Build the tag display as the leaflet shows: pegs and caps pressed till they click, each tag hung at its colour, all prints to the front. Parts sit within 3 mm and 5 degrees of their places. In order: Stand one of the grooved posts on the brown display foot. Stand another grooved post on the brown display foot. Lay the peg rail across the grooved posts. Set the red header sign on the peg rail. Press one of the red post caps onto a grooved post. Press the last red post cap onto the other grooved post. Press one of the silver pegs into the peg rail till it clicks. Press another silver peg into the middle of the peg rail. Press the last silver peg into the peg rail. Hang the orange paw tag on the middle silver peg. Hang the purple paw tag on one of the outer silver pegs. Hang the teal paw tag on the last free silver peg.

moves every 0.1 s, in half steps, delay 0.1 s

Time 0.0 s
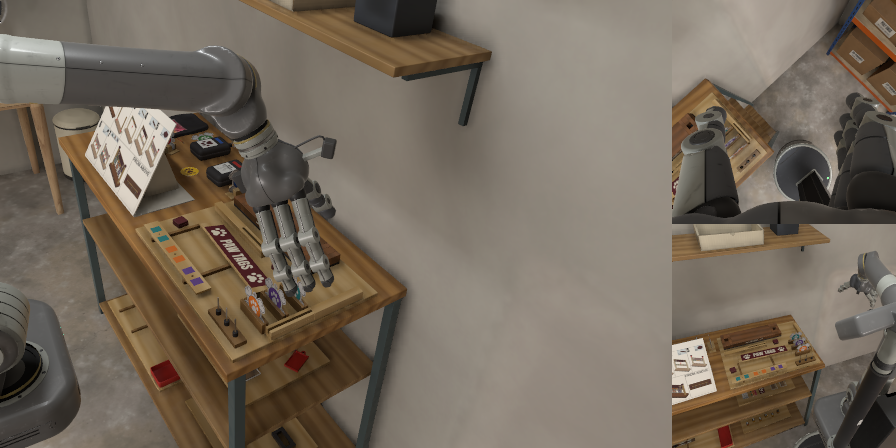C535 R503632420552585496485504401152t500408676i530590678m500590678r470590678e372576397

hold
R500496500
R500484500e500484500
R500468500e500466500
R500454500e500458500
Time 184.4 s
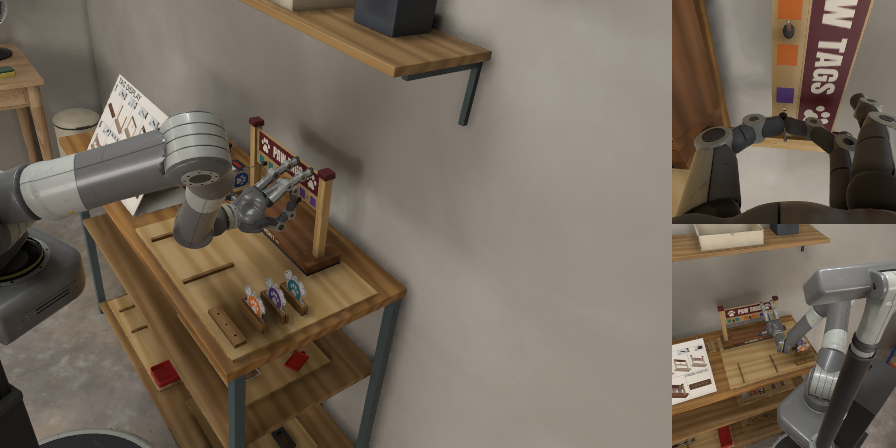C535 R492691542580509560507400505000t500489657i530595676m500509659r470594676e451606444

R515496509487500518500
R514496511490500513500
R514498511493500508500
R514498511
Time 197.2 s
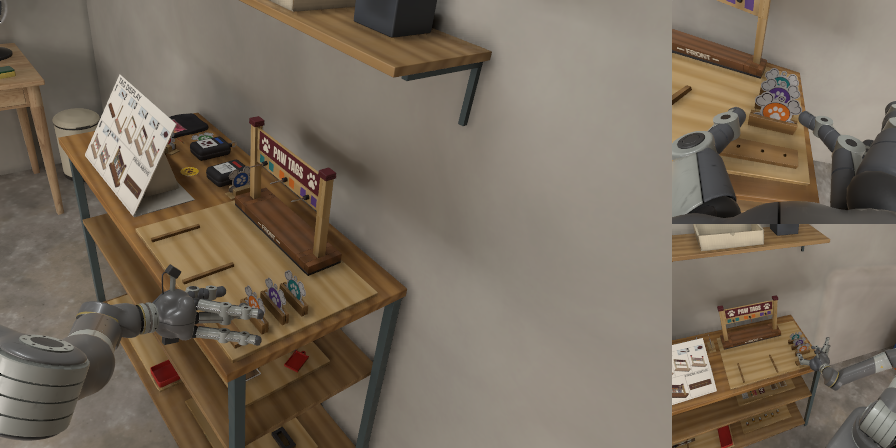C535 R463716466579526556560485422073t500435676i530626655m500531678r470622659e422644347

R508516498515504518500
R504508500506502509500
hold
hold
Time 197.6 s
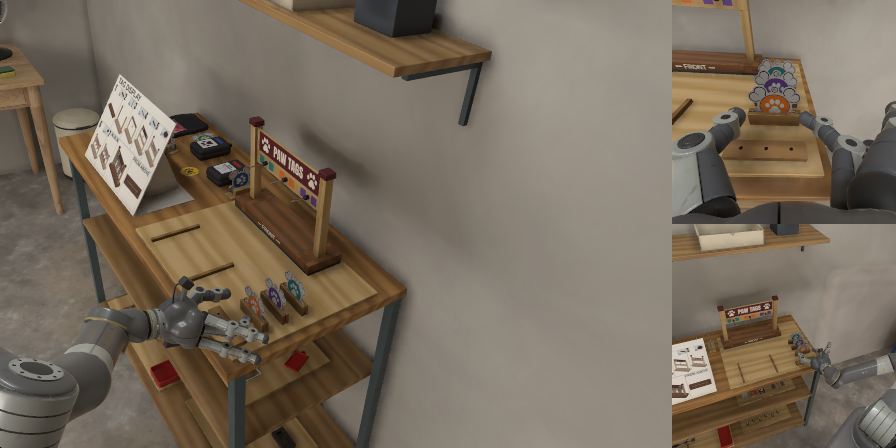C535 R465719466578529556559500419073t500435676i530626655m500531678r470622659e421646345

hold
R503502502
R510506506
R516512512
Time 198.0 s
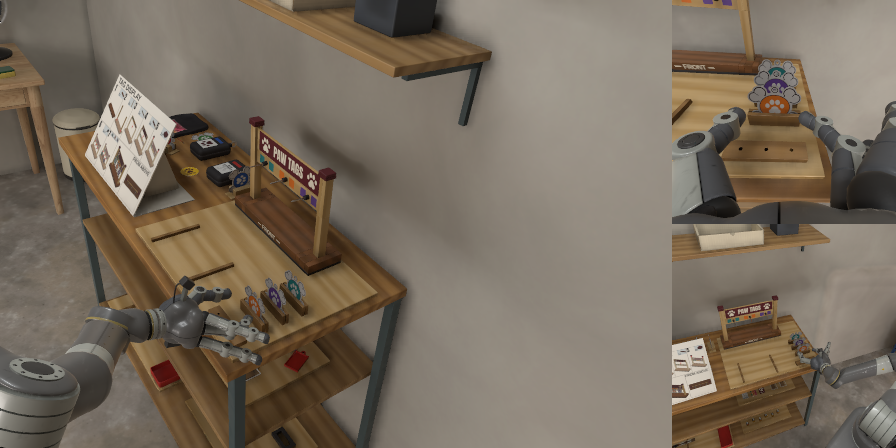C535 R466720467578529556559499419073t500435676i530626655m500531678r470622659e422646346

R522516518498502499500
R525516520
R527514521
R523512516
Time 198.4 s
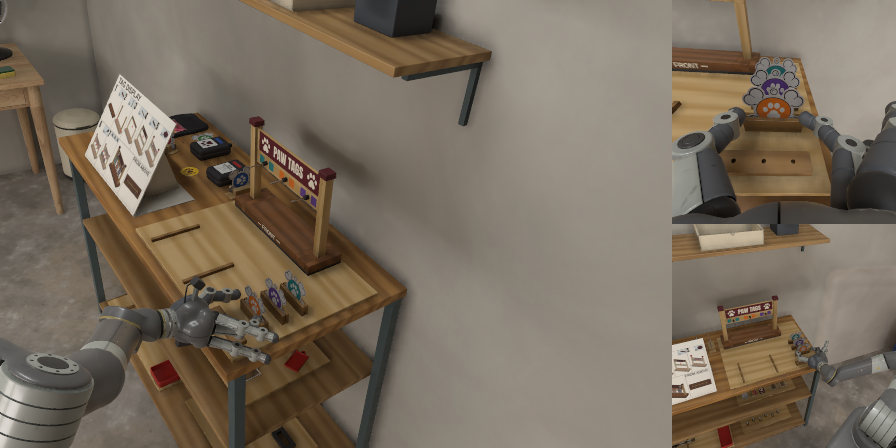C535 R471723471578529555558499419073t500435676i530626655m500531678r470622659e424649350

R516508512
R510504506
R507502504
R503500502
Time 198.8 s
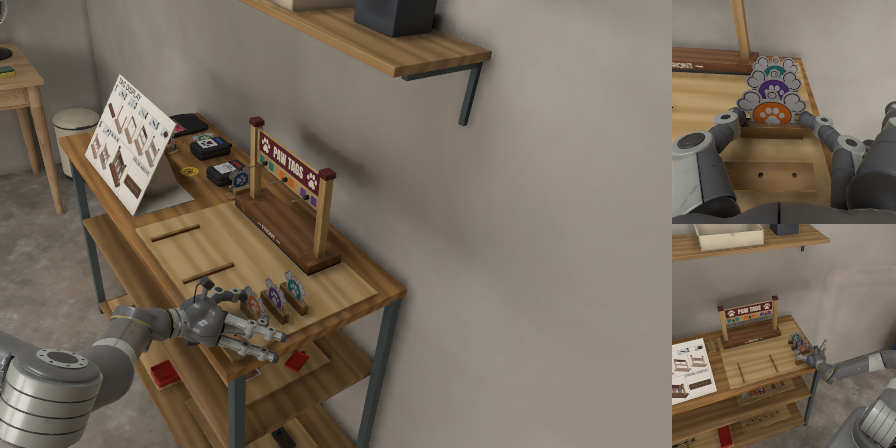C535 R474725472578529555558499419073t500435676i530626655m500531678r470622659e425650353

hold
hold
Rt500504500m500496500
hold
Rt500504500
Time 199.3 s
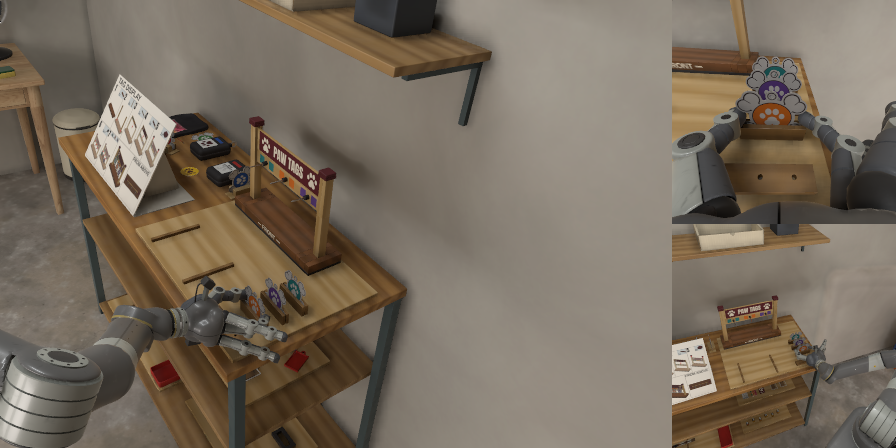C535 R474725473578529555558499419068t500437676i530626655m500528678r470622659e425649353

hold
Rt500503500m500498499
Rt500503500m500497499
Rt500504499m500496498
Rt500504499m500495498
Rt500504500
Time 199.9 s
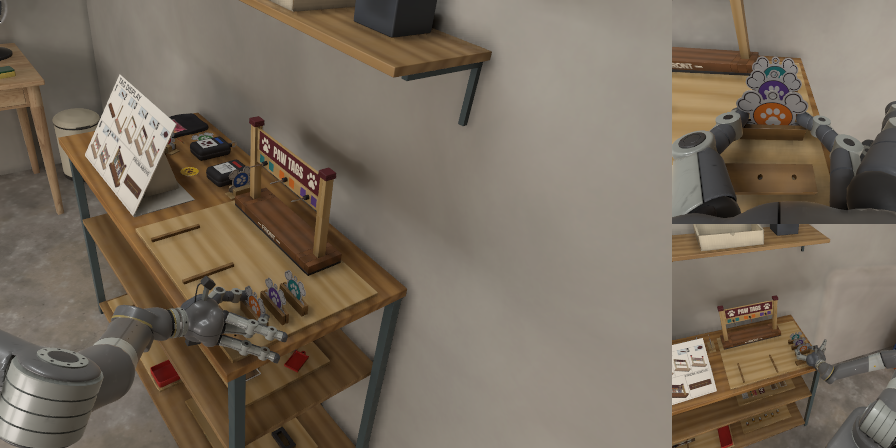C535 R474725473578529555558499419065t500440675i530626655m500527678r470622659e425649353

Rm500494499
hold
hold
R500496500
R498488499
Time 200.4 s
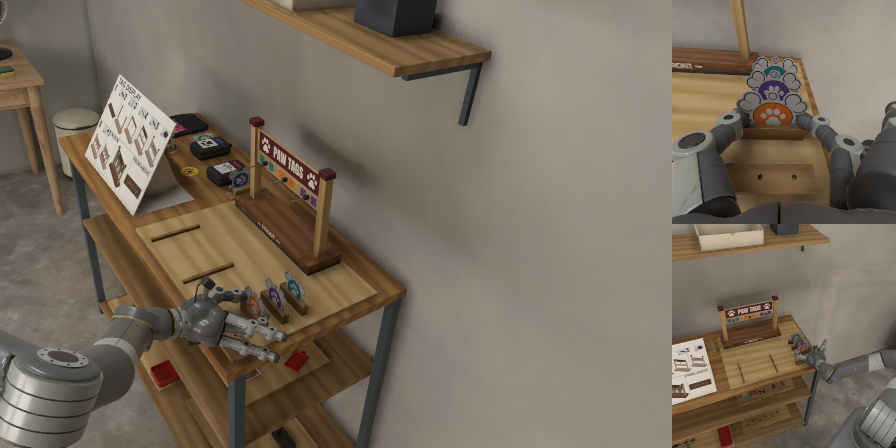C535 R474724473578529555558499419064t500440675i530626655m500527678r470622659e425649353

R498476499
R499464502
R497448505
R497436510
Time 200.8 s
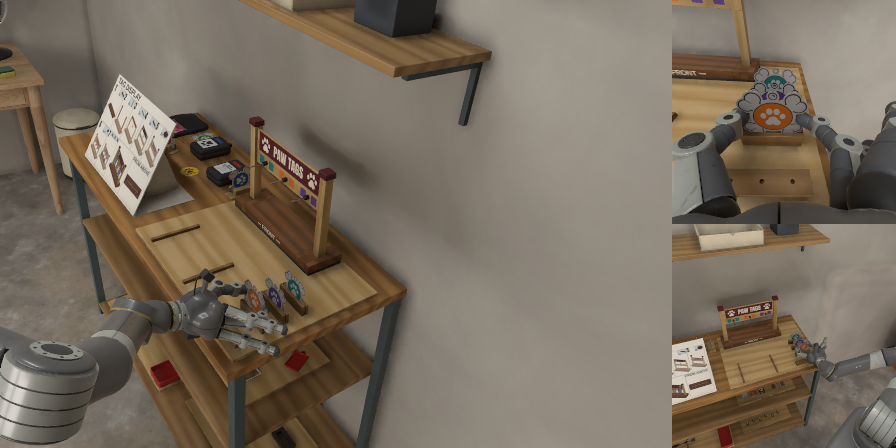C535 R474717473578529555558499419064t500440675i530626655m500527678r470622659e425643352

R494428525
R492428544
R488434570
R487444591
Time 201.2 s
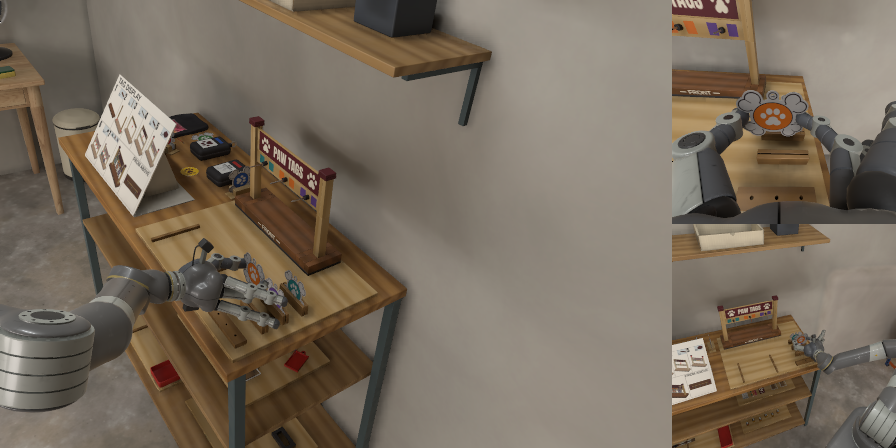C535 R472701482578529555558499419064t500440675i530626655m500527678r470622659e426633358

R488456605
R488468612
R489478615e521514601
R491488616
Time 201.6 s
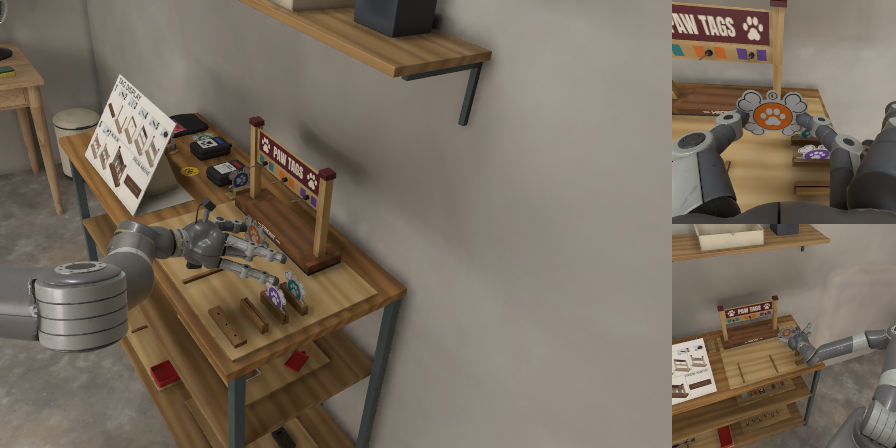C535 R470694506578529555558499419064t500440675i530626655m500527678r470622659e431633380

R492498617500498500500
R494504618
R498512616e496530603
R503520611
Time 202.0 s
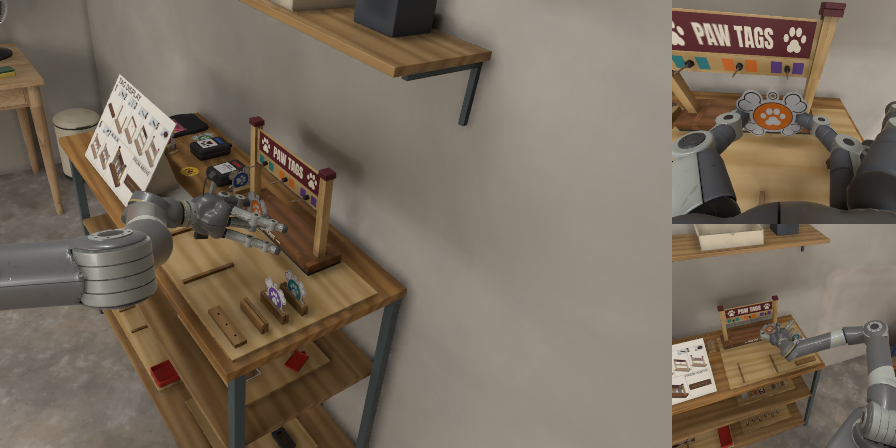C535 R469694532578529556559499419064t500440675i530626655m500527678r470622659e432638404

R507524597501498498500
R510524581
R511520556
R511514532
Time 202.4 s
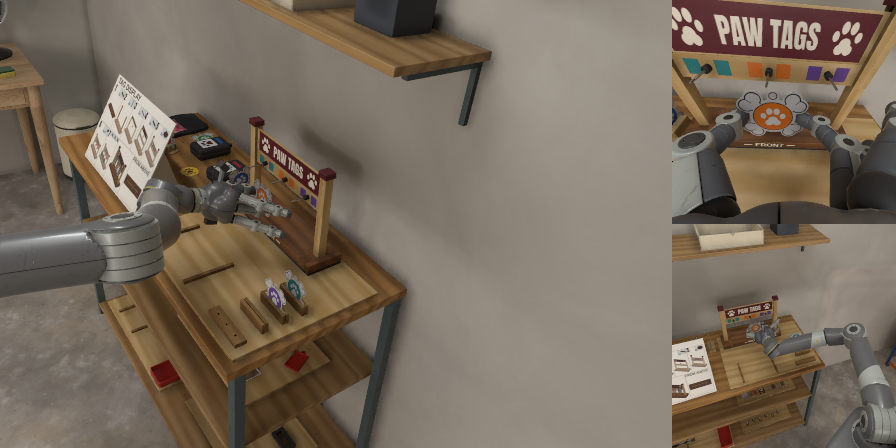C535 R470699551578528556559498419064t500440675i530626655m500527678r470622659e429643421

R508508514
hold
hold
hold
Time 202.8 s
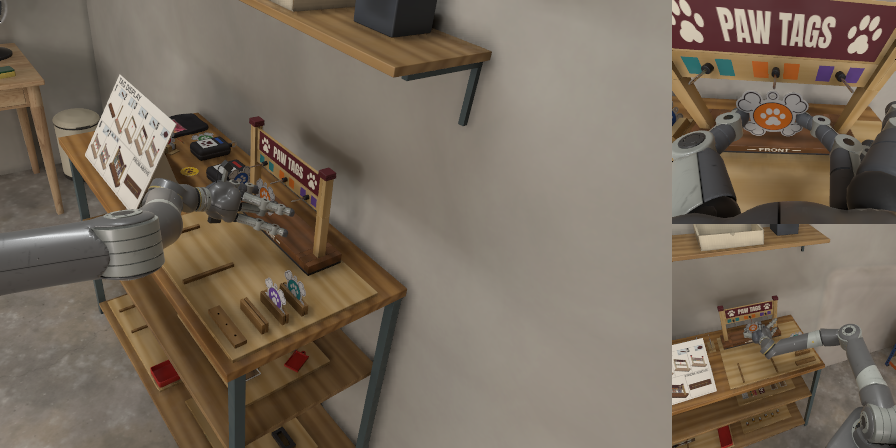C535 R471700553578528556559498419064t500440675i530626655m500527678r470622659e428644423

R504500500501500498500
R507500504
R509500508504500498500
R513498510
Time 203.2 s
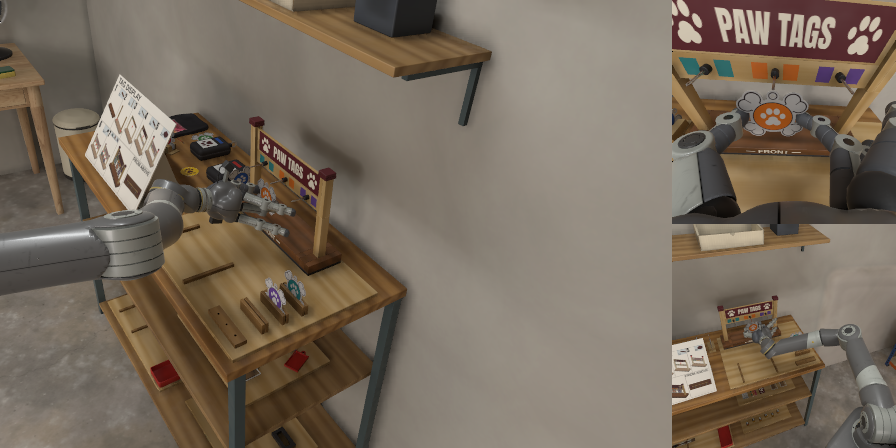C535 R473700554578526557559499419064t500440675i530626655m500527678r470622659e428645423

R514500508
R514498508501500498500
R511500509
R511500509e501506505
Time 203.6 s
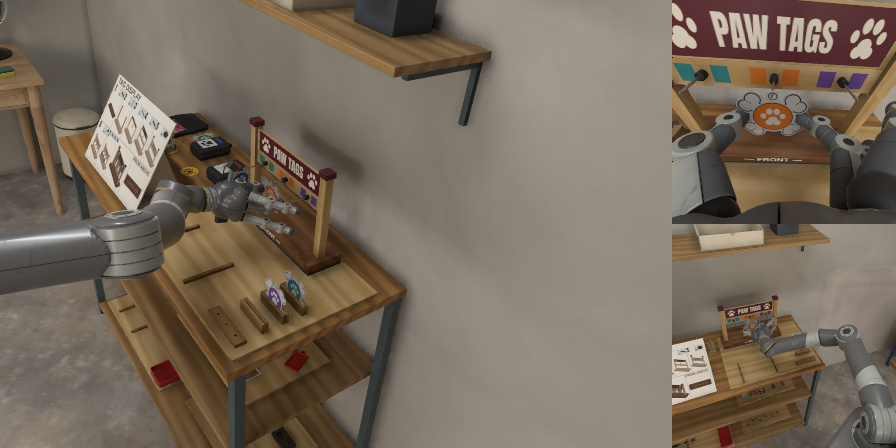C535 R476700556578525557559499419064t500440675i530626655m500527678r470622659e427645425

R513500510e498504503
R513500510e500504507
R509500508
R506500506
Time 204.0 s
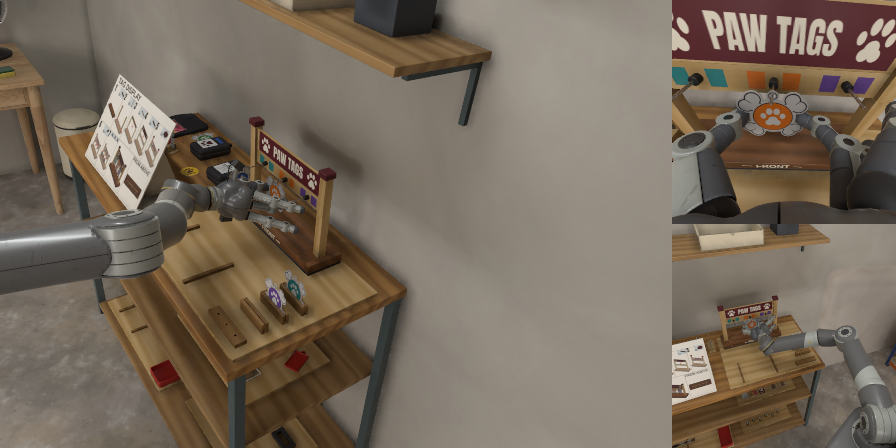C535 R478700558578525557559499419064t500440675i530626655m500527678r470622659e427646426

hold
hold
hold
Rt500499501m500508500
Rm500511499
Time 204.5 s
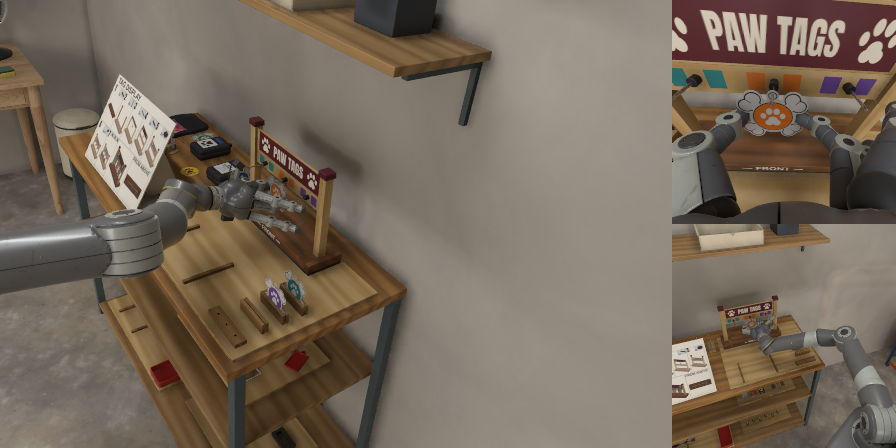C535 R478700558578525557559499419065t500439676i530626655m500528678r470622659e427646427

Rm500513499
Rm500504500
Rm500496501
Rt500501500m500493501
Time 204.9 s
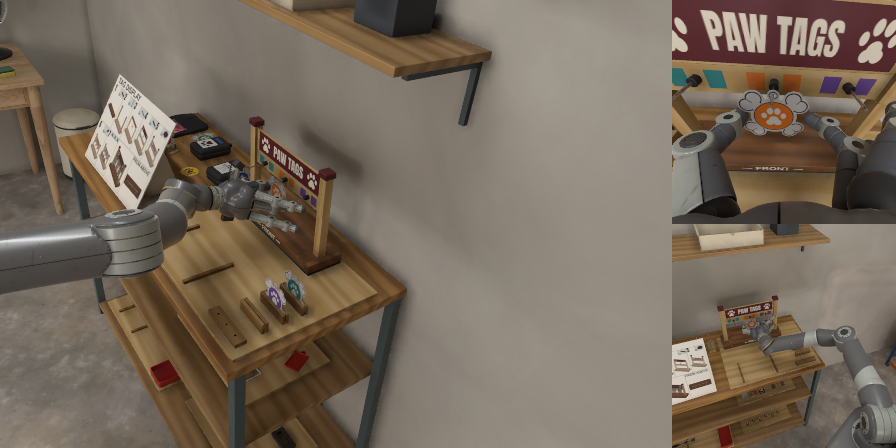C535 R478700558578525557559499419075t500439676i530626655m500536678r470622659e427646427

hold
Rm500497500
hold
hold
Rt500494500m500501500
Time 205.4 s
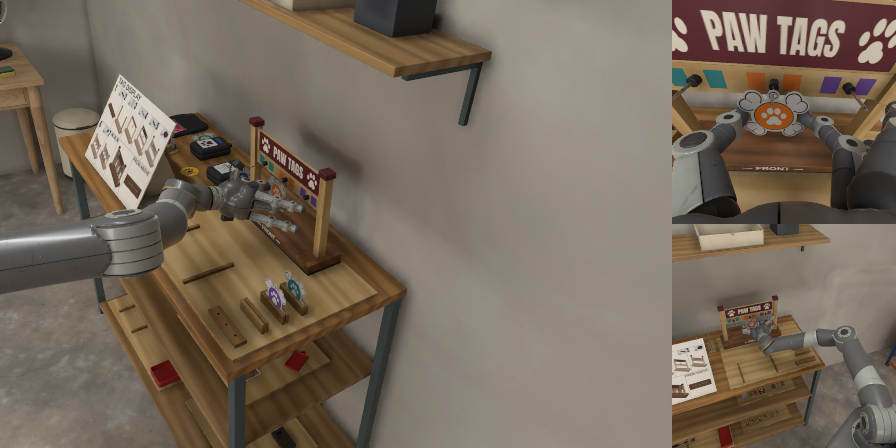C535 R478700558578525557559499419069t500439676i530626655m500531678r470622659e427646427

hold
hold
Rm500501500
hold
hold
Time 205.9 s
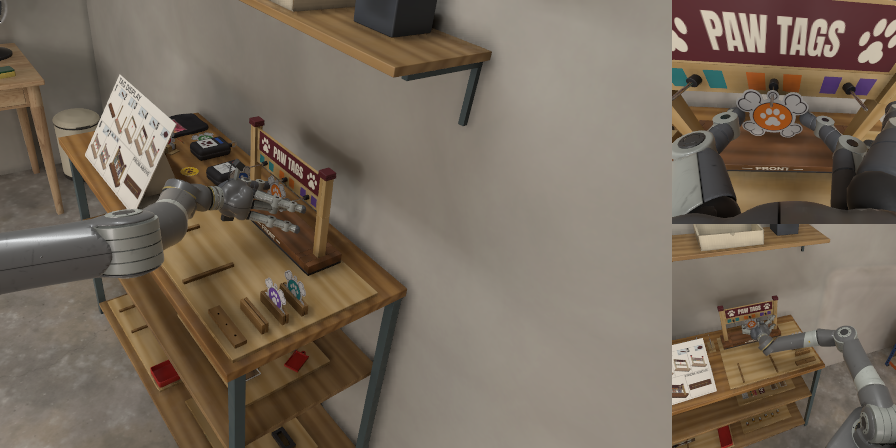C535 R478700558578525557559499419076t500433676i530626655m500532678r470622659e427646427

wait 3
R497500498
R492500493
R480498483
R468496476
R463496473
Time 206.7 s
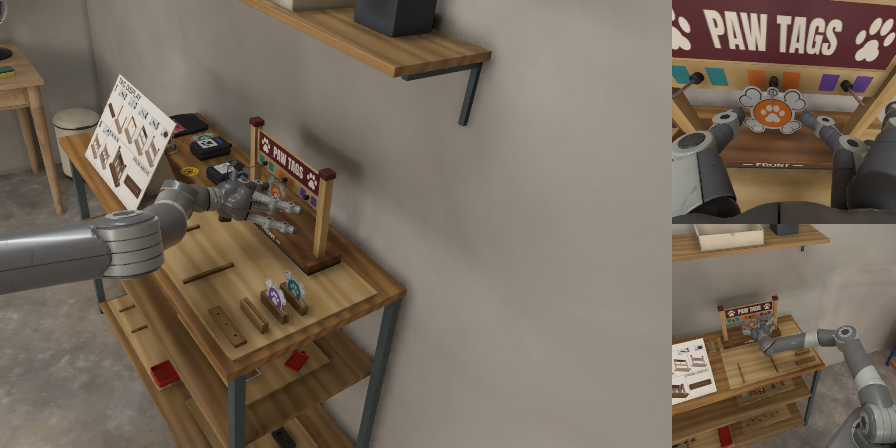C535 R475700555578525557559499419076t500433676i530626655m500532678r470623659e428646424

R468494476
R480496486
hold
R500502500
